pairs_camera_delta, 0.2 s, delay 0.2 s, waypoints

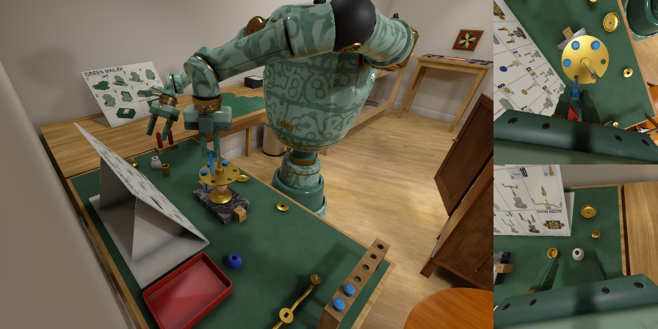R -349 -115 917, -34 94 2, -85 -31 43, 68. L -97 -34 636, -3 84 55, 100 3 -1, 20. Base. Camera 546, 3 -84 -54

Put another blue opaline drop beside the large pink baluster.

R: position x=+0 y=+0 z=+0 | L: position x=+1 y=+17 z=+11 rotation rx=-0.1 ry=+0.1 rz=+0.1 grip=-20 | base forward=+0 left=+0 turn_left=+0.0
